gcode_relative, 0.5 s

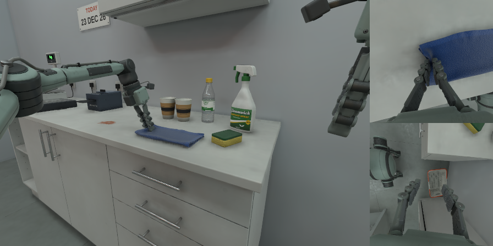R 509 -23 172, 23 10 -97, 96 -17 21, 60. L 662 536 26, 30 -13 -94, 1 -99 14, 8. Camera 148 49 232, 82 50 -26, 52 -85 0

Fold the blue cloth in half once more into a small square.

T2 G91 G1 X1.2 Y-37.1 Z60.5 A8.0 B0.0 C0.1 S6.6
